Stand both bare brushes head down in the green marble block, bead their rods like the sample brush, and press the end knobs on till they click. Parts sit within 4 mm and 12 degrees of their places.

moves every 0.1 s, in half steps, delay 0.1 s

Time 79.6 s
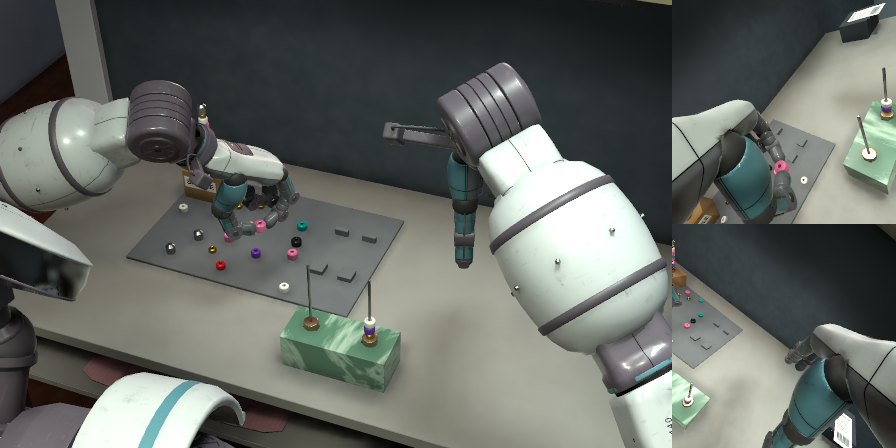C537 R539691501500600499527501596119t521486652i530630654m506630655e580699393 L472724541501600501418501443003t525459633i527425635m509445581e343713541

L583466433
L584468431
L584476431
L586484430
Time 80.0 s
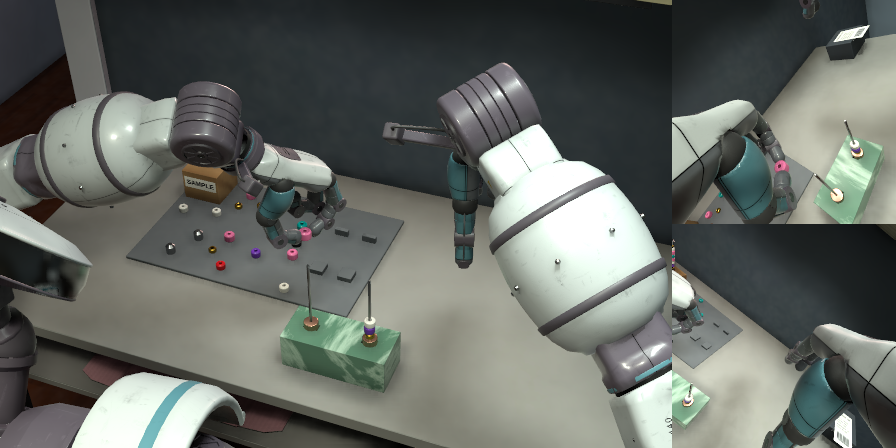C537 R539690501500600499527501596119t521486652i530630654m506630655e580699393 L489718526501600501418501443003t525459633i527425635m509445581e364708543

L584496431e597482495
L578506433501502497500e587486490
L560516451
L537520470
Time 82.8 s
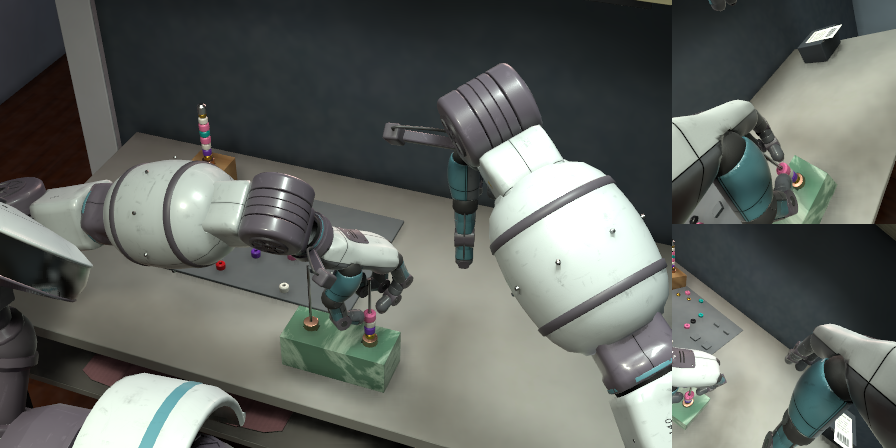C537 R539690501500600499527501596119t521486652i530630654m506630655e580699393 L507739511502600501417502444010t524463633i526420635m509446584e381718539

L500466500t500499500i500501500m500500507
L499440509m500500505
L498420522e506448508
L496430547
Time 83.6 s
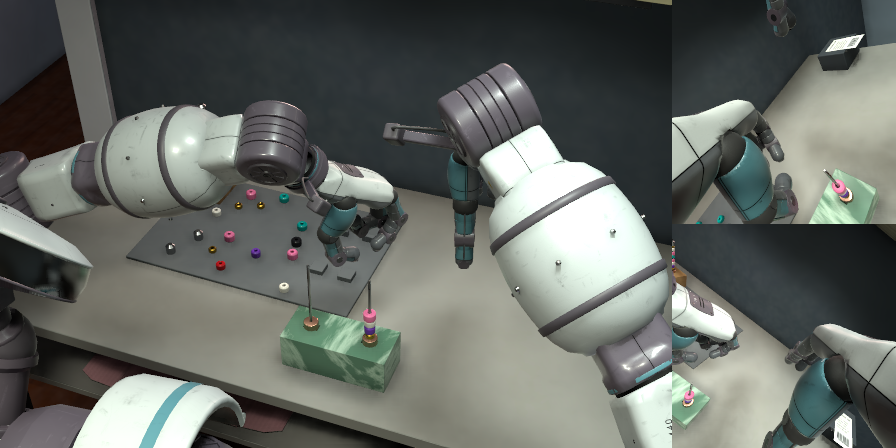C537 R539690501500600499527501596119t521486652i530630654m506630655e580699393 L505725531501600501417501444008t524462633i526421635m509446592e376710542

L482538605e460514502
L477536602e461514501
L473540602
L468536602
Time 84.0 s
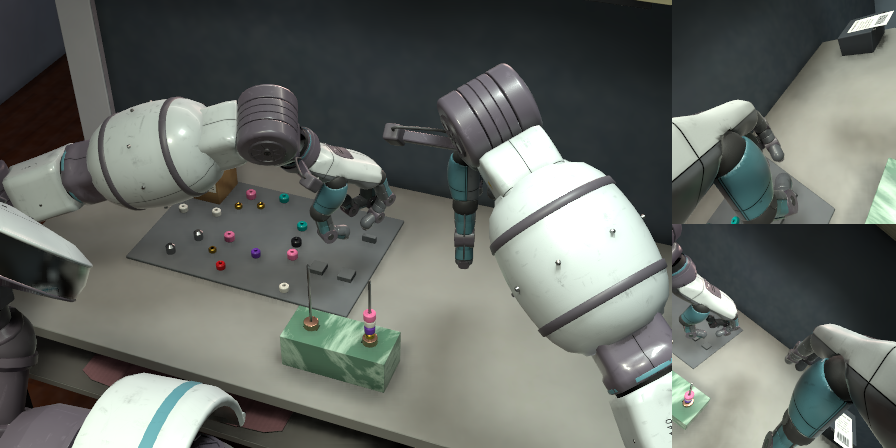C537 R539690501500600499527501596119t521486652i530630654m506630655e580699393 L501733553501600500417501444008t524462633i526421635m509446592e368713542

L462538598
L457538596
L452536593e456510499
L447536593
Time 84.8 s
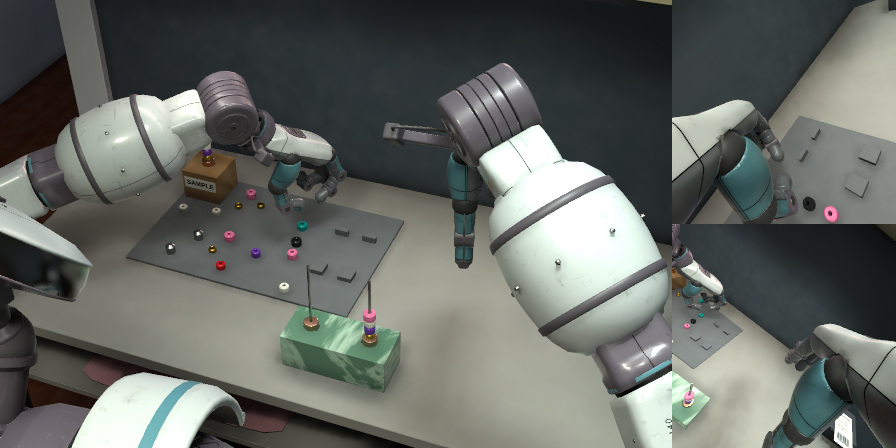C537 R539690501500600499527501596119t521486652i530630654m506630655e580699393 L482751591502600500417501444008t524462633i526421635m509446592e353721541

L481556532
L494538511
L499518503
hold
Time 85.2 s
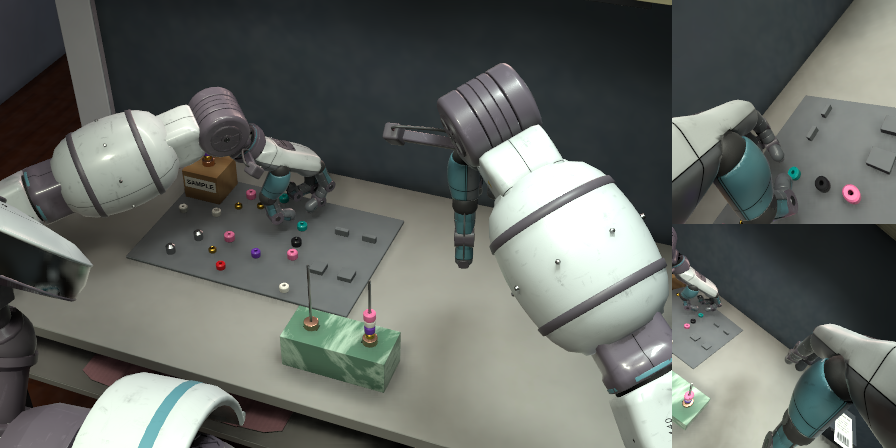C537 R539690501500600499527501596119t521486652i530630654m506630655e580699393 L480759595502600501417502444008t524462633i526421635m509446592e352725539

hold
L502506495e498496501
L505514491
L505522491
L502526495
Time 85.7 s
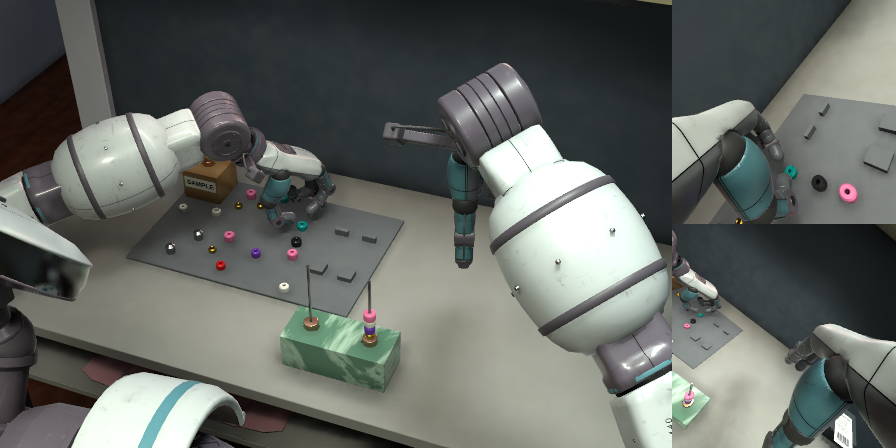C537 R539690501500600499527501596119t521486652i530630654m506630655e580699393 L480761594502600501417502444008t524462633i526421635m509446592e351726539

L501522497
L499514498
L499508498
hold
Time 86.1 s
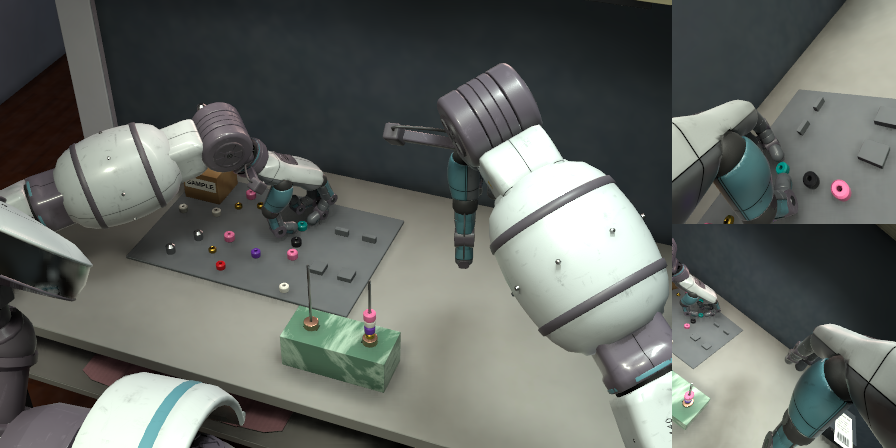C537 R539690501500600499527501596119t521486652i530630654m506630655e580699393 L480765594502600501417502444008t524462633i526421635m509446592e351727539

hold
Lt500498500i501503500
Lt500496500i501505500
L500502500
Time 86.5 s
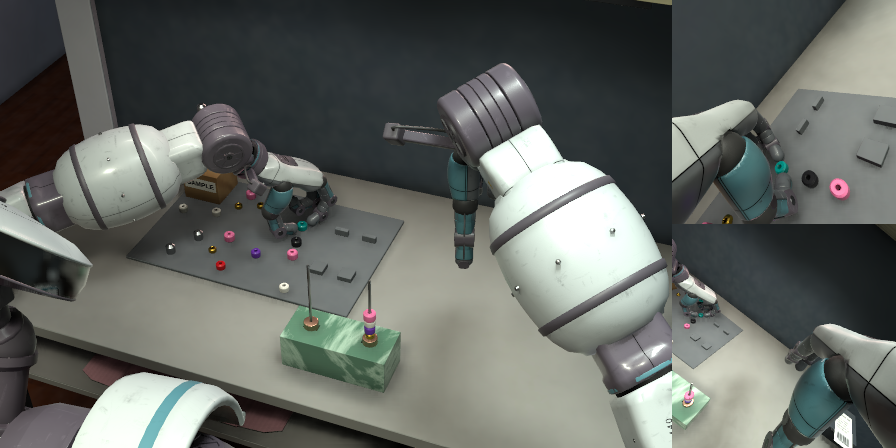C537 R539690501500600499527501596119t521486652i530630654m506630655e580699393 L480765594502600501417502444006t524461633i527424635m509446592e351728539

Lt500497500i500505500
Lt500500499i500501499
Lt500498498i500502498m500500497
Lm500501496
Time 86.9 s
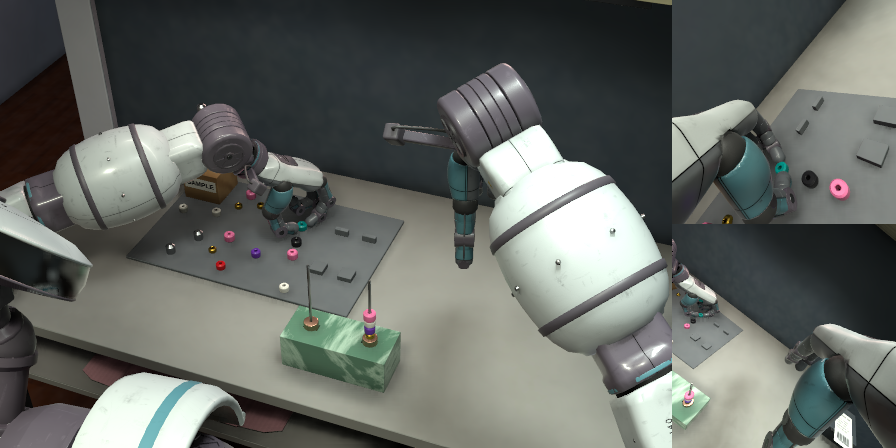C537 R539690501500600499527501596119t521486652i530630654m506630655e580699393 L480765593502600501417502444004t524460633i527425635m509446592e351728539

Lt500497499i500503499
Lm500500496
Lm500500496
Lm500500496
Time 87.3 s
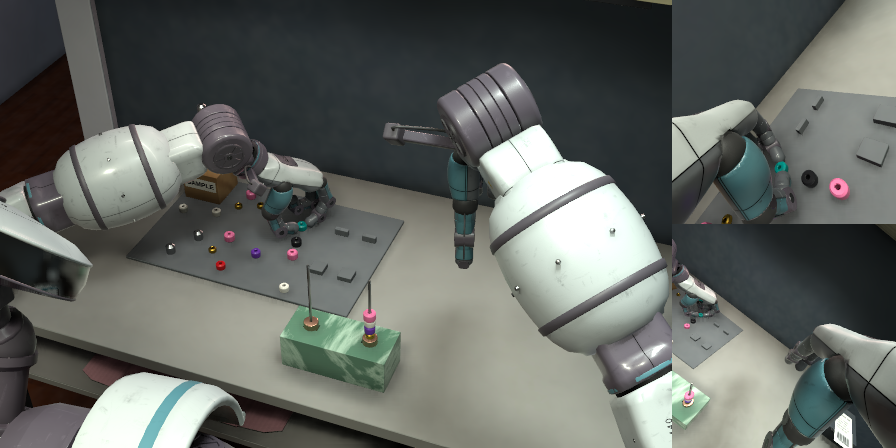C537 R539690501500600499527501596119t521486652i530630654m506630655e580699393 L480765593502600501417502444003t524460633i527426635m509446586e351728539

L500490500m500500496
L502470499
L503452492
L507442480t500497499m500499498
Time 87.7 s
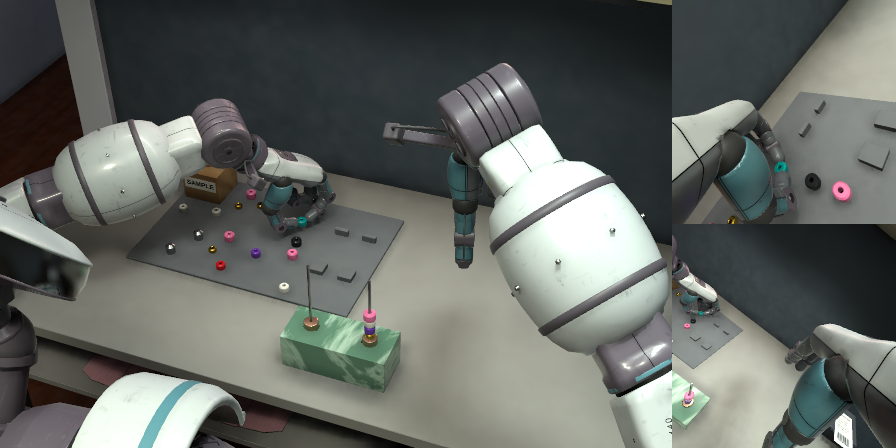C537 R539690501500600499527501596119t521486652i530630654m506630655e580699393 L481760593502600501417502444003t524460633i527426635m509446582e351725539

L513438462e502468510
L522436439
L526440422
L530440414
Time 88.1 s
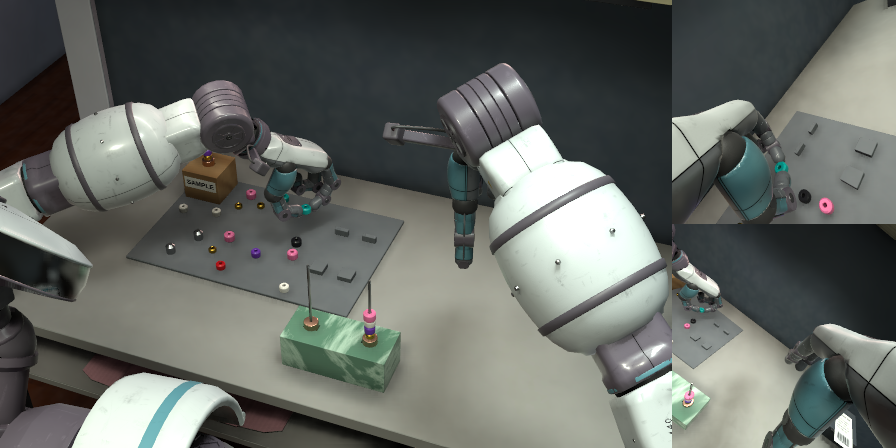C537 R539690501500600499527501596119t521486652i530630654m506630655e580699393 L484747581502600501417502444004t524459633i527426635m509445581e352720541

L530442414
L530444414499500503500e525472507
L530448414e529470508
L531450412e533472506
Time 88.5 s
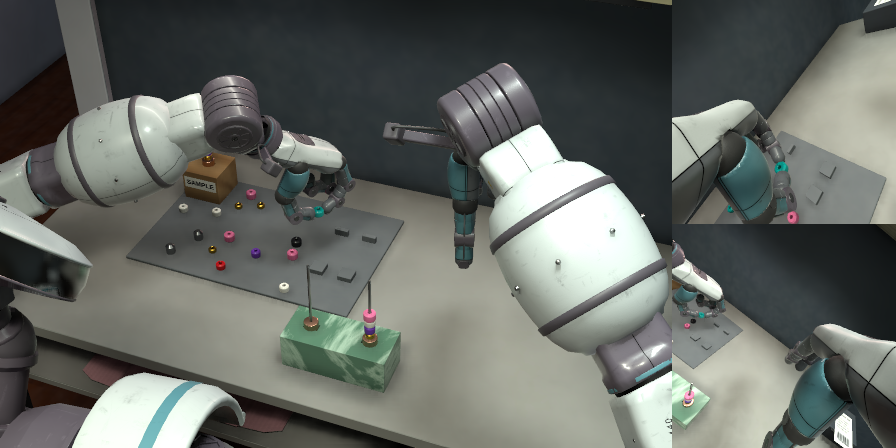C537 R539690501500600499527501596119t521486652i530630654m506630655e580699393 L490735563501600501417502444004t524459633i527426635m509445581e357715542

L532454409e536476504
L533456406e540478503
L532462405e546476503
L532464405
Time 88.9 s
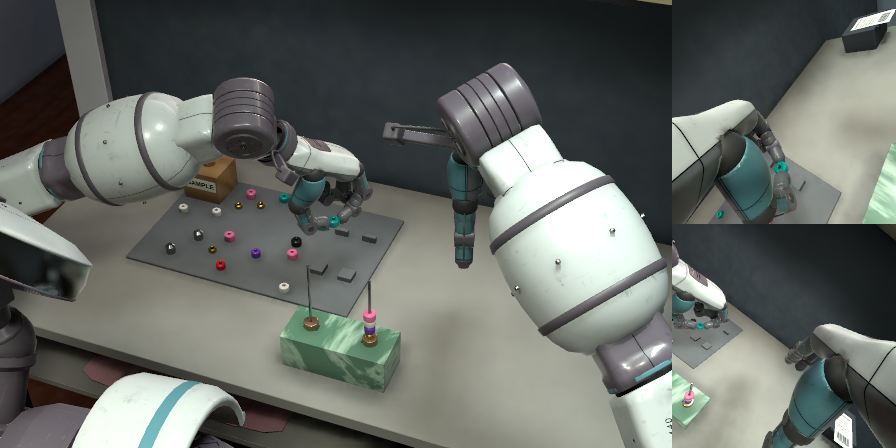C537 R539690501500600499527501596119t521486652i530630654m506630655e580699393 L496726544501600501417502444004t524459633i527426635m509445581e365710543

L534470404
L534472404
L533478402
L532484405e560480493
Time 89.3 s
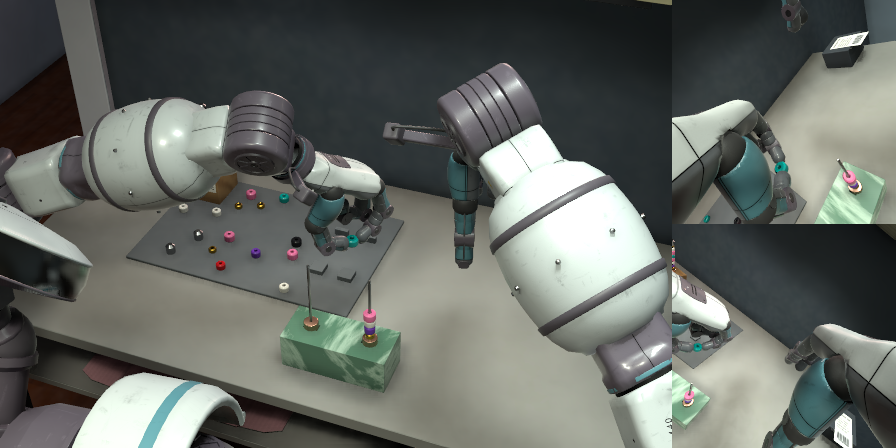C537 R539690501500600499527501596119t521486652i530630654m506630655e580699393 L503720523501600501417502444004t524459633i527426635m509445581e377707542

L526492422
L517502447500500500500
L508510473
hold
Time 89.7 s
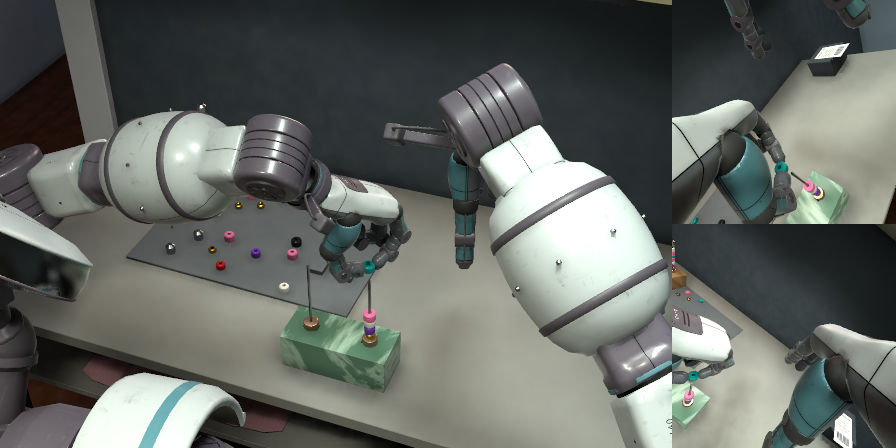C537 R539690501500600499527501596119t521486652i530630654m506630655e580699393 L507720511501600501417502444004t524459633i527426635m509445581e384706541

hold
hold
L500500500
L500504500
L502510499
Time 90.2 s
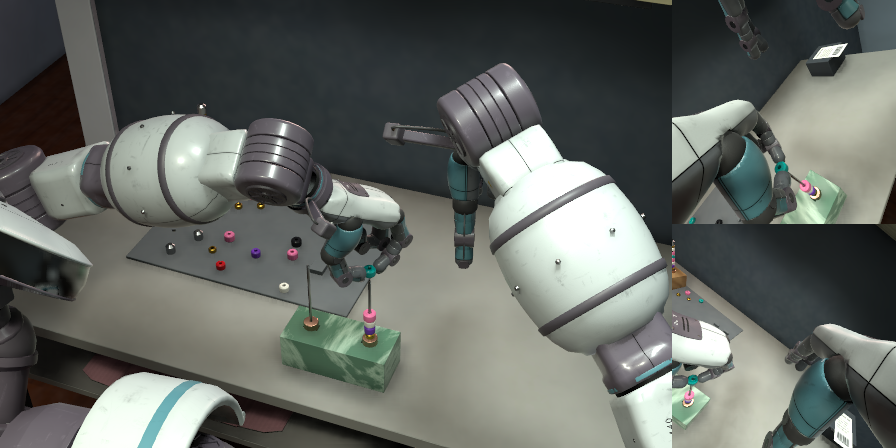C537 R539690501500600499527501596119t521486652i530630654m506630655e580699393 L507721511501600501417501444004t524459633i527426635m509445581e384706541

L502514499
L500514500
L500516500
L500522500
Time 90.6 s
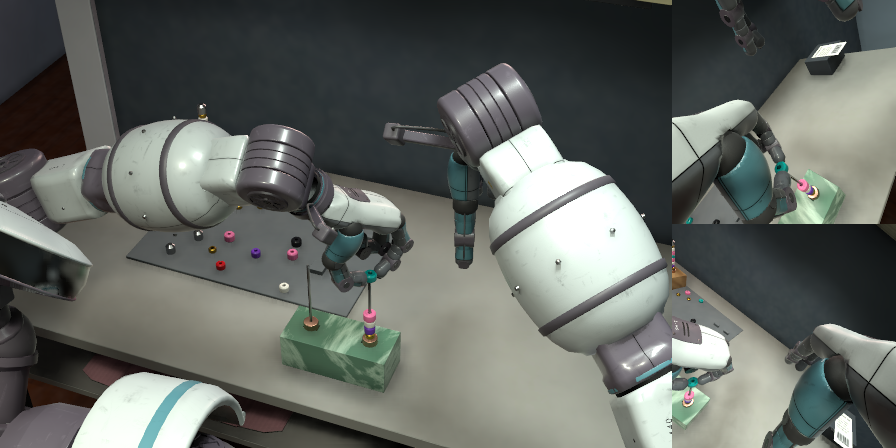C537 R539690501500600499527501596119t521486652i530630654m506630655e580699393 L507723511501600501417501444004t524459633i527426635m509445581e384708540

L500528500
L500536500
L500540500
L500542500e491520499
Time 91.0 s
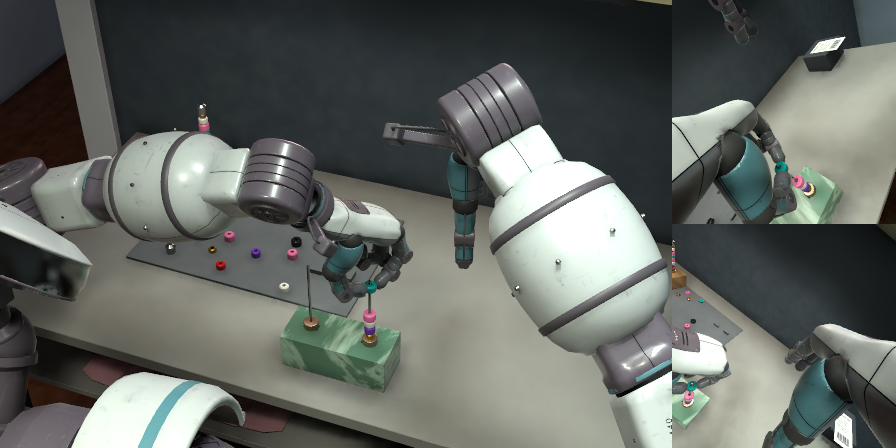C537 R539690501500600499527501596119t521486652i530630654m506630655e580699393 L507730511501600501417501444004t524459633i527426635m509445581e383712540

L500536500t500499500i500502500e491514499
L500526500t500499500i500501500
L500514500t500501500i500499500
L500508500
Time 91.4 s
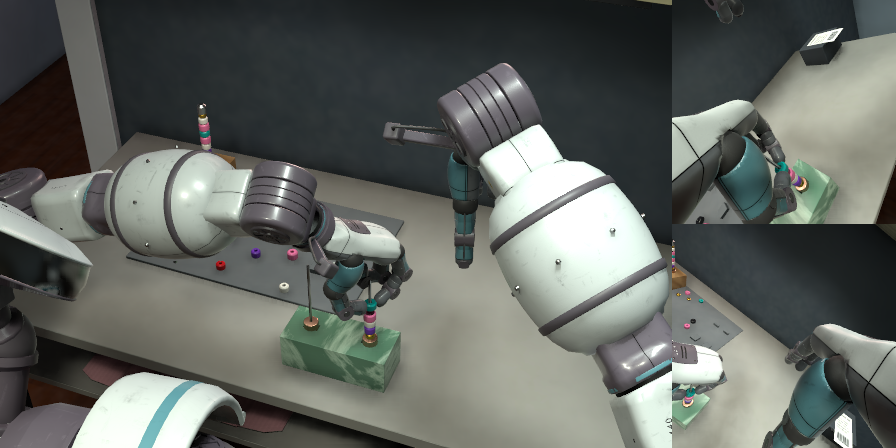C537 R539690501500600499527501596119t521486652i530630654m506630655e580699393 L507736511501600501417501444004t524460633i527426635m509445581e382715540

Lt500501499i500499499
Lt500502500i500498500
Lt500504500i499496500
Lt500503500m500500501
